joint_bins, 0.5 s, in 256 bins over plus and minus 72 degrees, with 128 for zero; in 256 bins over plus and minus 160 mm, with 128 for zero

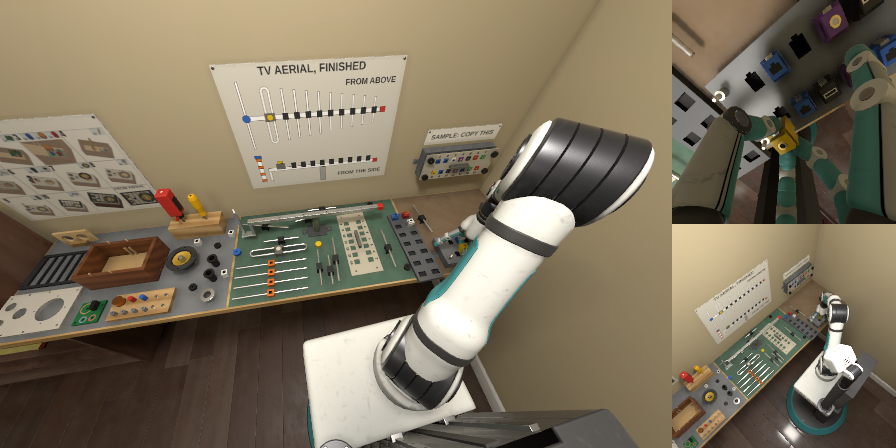R joints 52 22 113 1 45 131, 359 -379 86, 1 1 -100, -100 7 -1, 18, tips 0 -18 145, 90 -29 145, 7 15 145, -6 15 144, -90 -29 145. Torso joints 665. Base. Camera 16 167 758, 63 -14 -77, -23 -97 0

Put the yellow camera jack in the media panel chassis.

128 129 128 128 127 128 30 128 128 128 128 128 128 130 128 129 127 128 128 128 128 128 128 128 128 128
